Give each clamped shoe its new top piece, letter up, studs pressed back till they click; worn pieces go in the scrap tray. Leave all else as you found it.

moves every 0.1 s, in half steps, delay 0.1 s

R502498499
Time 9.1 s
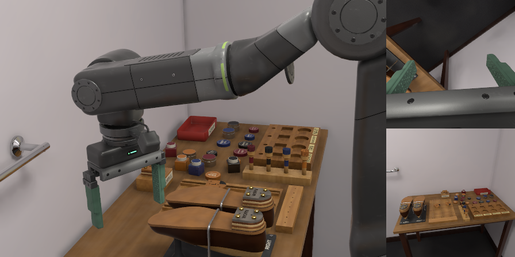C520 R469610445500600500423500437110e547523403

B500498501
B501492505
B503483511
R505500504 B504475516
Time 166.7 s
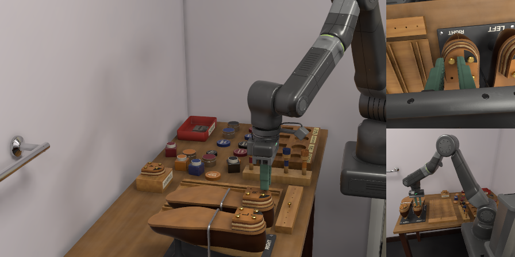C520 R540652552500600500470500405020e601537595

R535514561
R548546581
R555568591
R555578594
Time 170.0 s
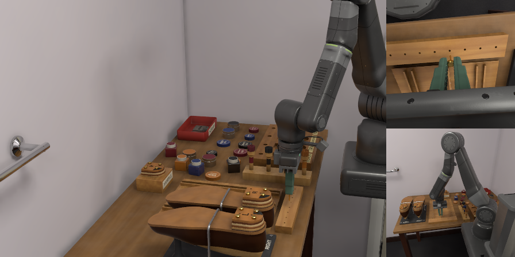C520 R560675589500600500470500405010e601534603

R445416438
R432418423
R424422414
R420426412
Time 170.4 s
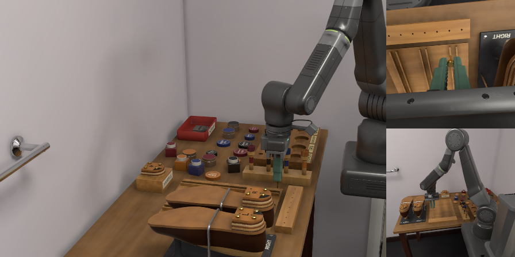C520 R547658573500600500470500405010e604533604

R425432416
R432442423
R448466441
R470498467
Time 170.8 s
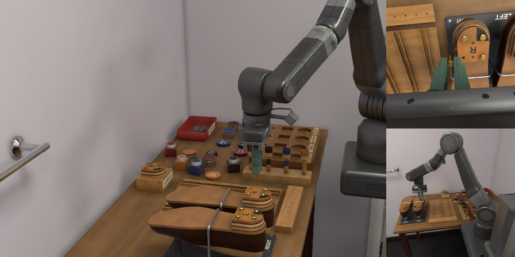C520 R532646556500600500470500405010e598537598

R488514486
hold
R501502502
hold
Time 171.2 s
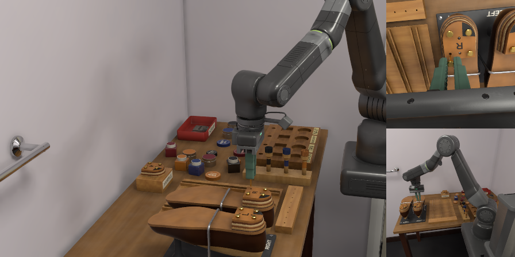C520 R530648554500600500470500405010e597539596

hold
R501504502
R501510502
R503520501
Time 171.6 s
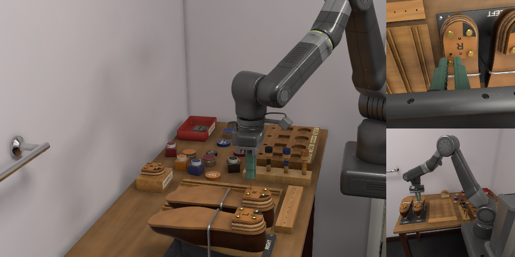C520 R530649554500600500470500405010e596539595

R503528501
R501530502
R501528502
R501518502
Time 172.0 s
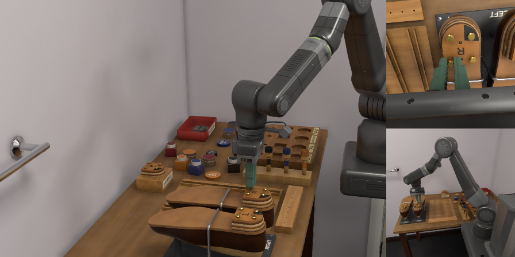C520 R530655554500600500470500405010e594541593

hold
hold
R501500502500500500510
hold
hold
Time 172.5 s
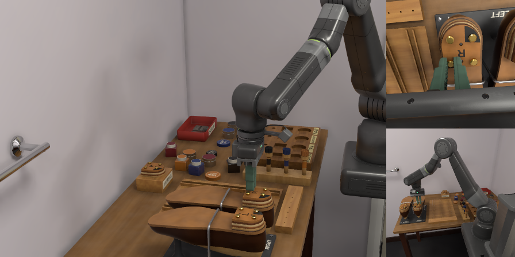C520 R530656554500600500470500405012e594542593

hold
R501496502
R501486502
R501476502
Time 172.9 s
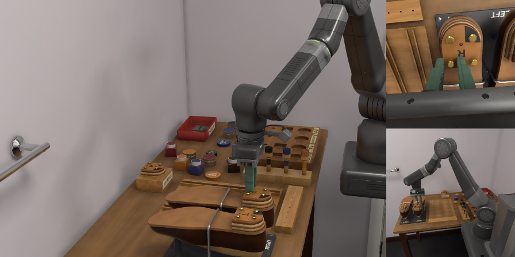C520 R530655554500600500470500405020e594541593

hold
hold
R501498502
hold
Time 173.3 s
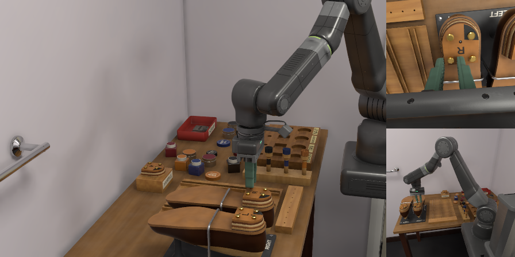C520 R530653554500600500470500405020e595541594

R501498502500500500481
hold
hold
hold
hold
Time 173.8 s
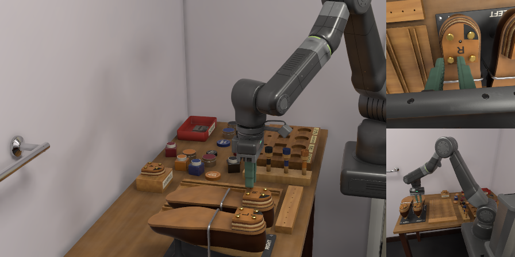C520 R530653554500600500470500405000e595541594

hold
hold
R504502502
R504506502
R503510501
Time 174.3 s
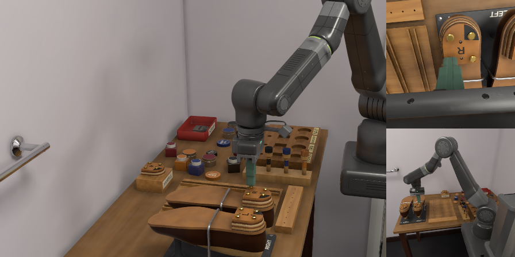C520 R531654554500600500470500405000e595541594

R501512502
R501512502
R501516502
hold
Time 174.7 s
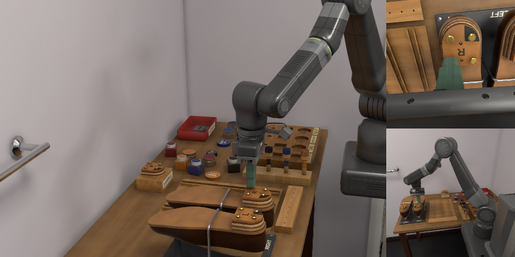C520 R531655554500600500470500405000e594541593

hold
R501502502
R507490500
R524484493
R541484486
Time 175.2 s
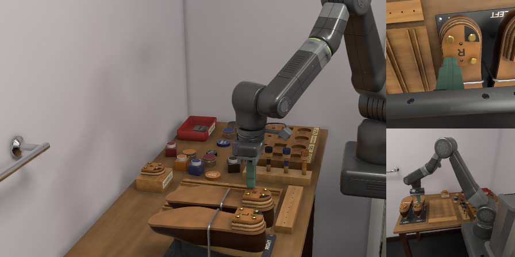C520 R531654554500600500470500405000e596540594

R543496485
R534508489
R517514496
R504514499
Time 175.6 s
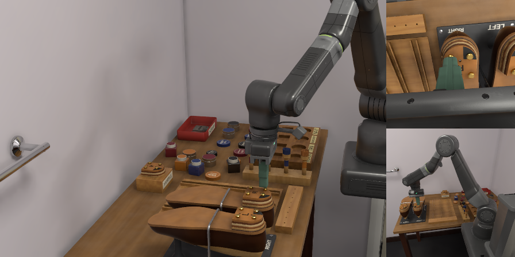C520 R539654551500600500470500405000e600539593

R501512502
R501516502
hold
hold
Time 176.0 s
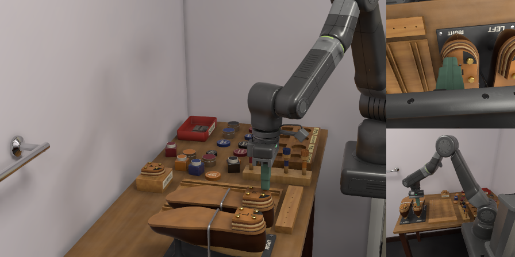C520 R539655551500600500470500405000e599539593

R501504502
R499492498
R494486485
R491484470
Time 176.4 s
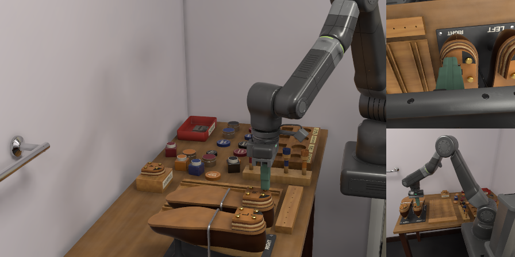C520 R539653549500600500470500405000e599539592

R490496468
R493506476
R496512488
R501512497
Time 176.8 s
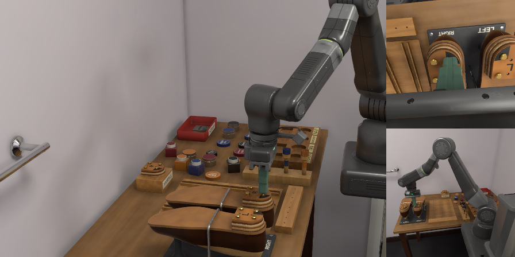C520 R537654544500600500470500405000e598542589

R501512502
R501516502
hold
hold
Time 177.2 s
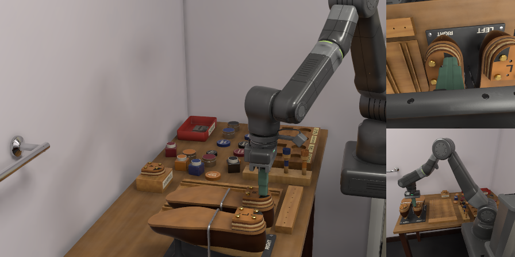C520 R537655544500600500470500405000e597542588

R501502502
R497490502
R477484509
R459486514
R459498514
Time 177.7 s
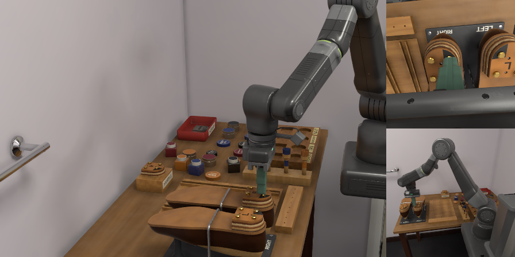C520 R534653544500600500470500405000e596543589

R470508509
R485512506
R497512502
R501512502
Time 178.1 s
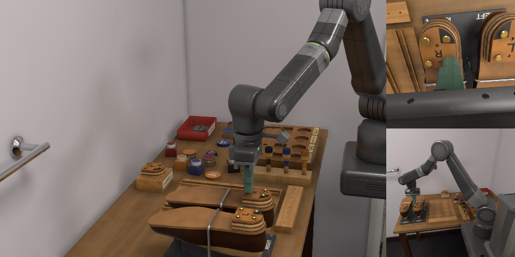C520 R528654546500600500470500405000e592545589

R503516501
hold
hold
R501496502500500500540
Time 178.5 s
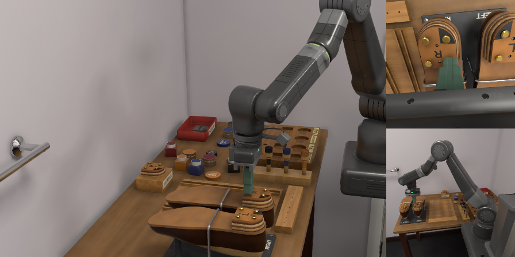C520 R528655546500600500470500405000e592545588

R503474501499500498540
R510434490500500500540
R520404479500500500540
R533396463498500501540
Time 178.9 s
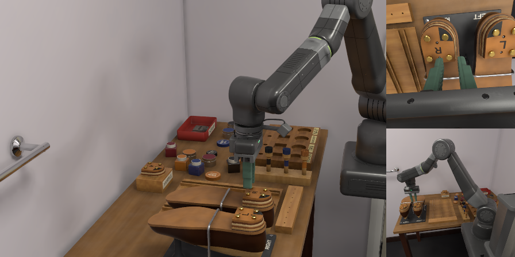C520 R530643543500600500470500405040e597541591

R539402454500500500540
R535426459500500500540
R522454472500500500530
R509478489
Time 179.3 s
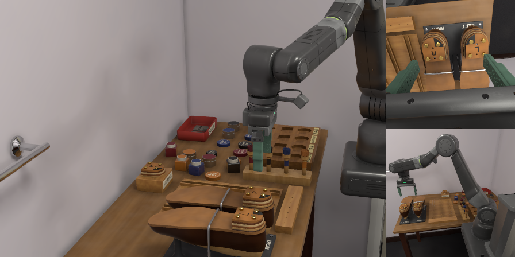C520 R536627535500600500470500405110e603538592

hold
hold
R502500503
hold
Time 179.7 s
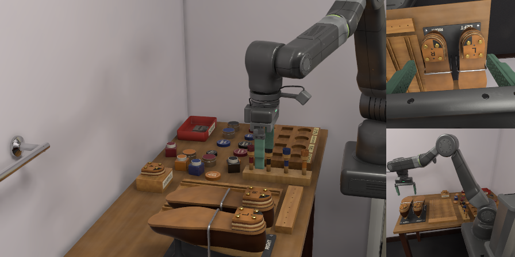C520 R536626534500600500470500405110e603538592

hold
hold
hold
hold
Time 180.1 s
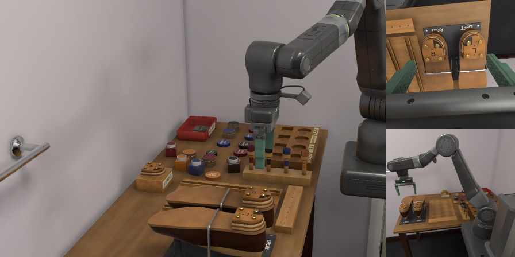C520 R537626534500600500470500405110e603538592

hold
hold
hold
hold
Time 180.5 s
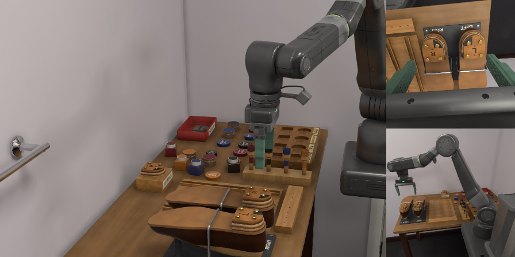C520 R537626534500600500470500405110e603538592

done
